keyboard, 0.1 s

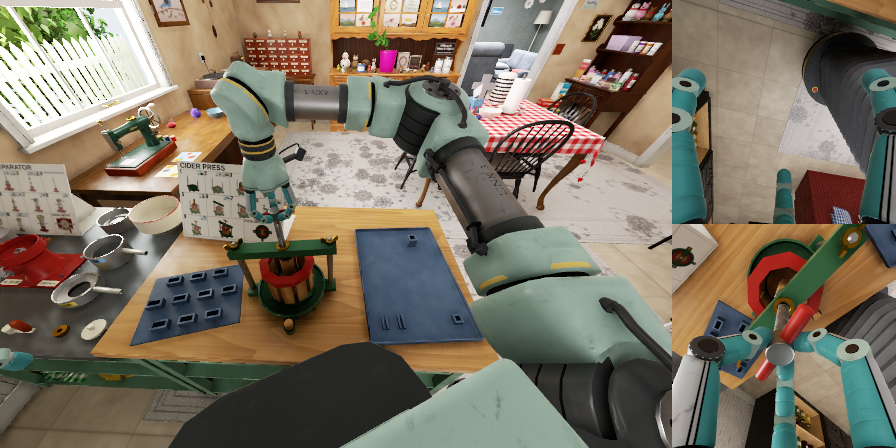R -137 332 385, -1 100 3, 29 3 -96, 19, tips 0 -21 146, 12 9 144, -13 9 144. L -449 310 29, 0 100 0, 74 0 67, 142, tips 0 82 147, 71 -41 147, -71 -41 147. Base. Head -22 43. Camera 674, 0 68 73, 100 0 0

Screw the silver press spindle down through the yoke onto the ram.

R> f1 x15
